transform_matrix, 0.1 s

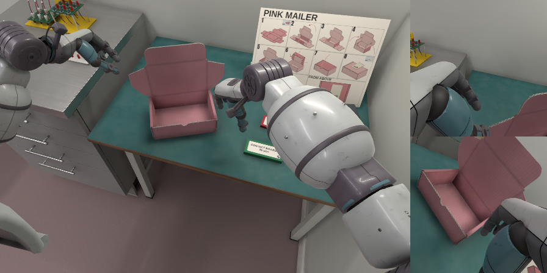R 623 -338 123, 5 -11 -99, 69 72 -4, 62, tips 21 2 154, 21 114 154, 9 55 93. L 663 32 225, 23 -58 -78, -93 -37 0, 17, tips 22 -32 153, 23 -84 155, 9 -54 93. Base. Camera 103 -372 740, 56 12 -82, 21 -98 0
right matrix: -0.719 0.693 0.053 0.623 0.685 0.720 -0.113 -0.338 -0.116 -0.045 -0.992 0.123; gripper: 0.062; thumb: 0.021 0.002 0.154; index: 0.021 0.114 0.154; middle: 0.009 0.055 0.093
left matrix: 0.286 -0.930 0.229 0.663 -0.724 -0.367 -0.585 0.032 0.628 0.001 -0.778 0.225; gripper: 0.017; thumb: 0.022 -0.032 0.153; index: 0.023 -0.084 0.155; middle: 0.009 -0.054 0.093
base: 0.000 0.000 0.000

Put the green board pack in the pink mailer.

right matrix: -0.595 0.803 0.046 0.617 0.794 0.595 -0.121 -0.351 -0.124 -0.036 -0.992 0.121; gripper: 0.061
left matrix: 0.288 -0.930 0.229 0.663 -0.724 -0.368 -0.584 0.033 0.627 0.002 -0.779 0.224; gripper: 0.016; thumb: 0.021 -0.032 0.153
